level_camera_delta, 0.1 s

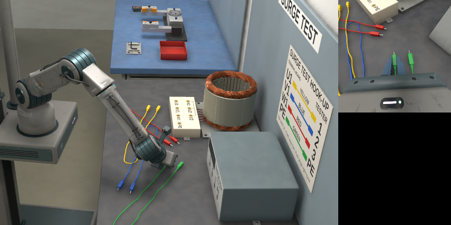R 47 1099 1473, 33 70 64, 89 0 -46, 12. Base. Camera 1115, 2 52 86, 100 -5 0

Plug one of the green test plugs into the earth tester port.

R505488490499506500488 B500500500
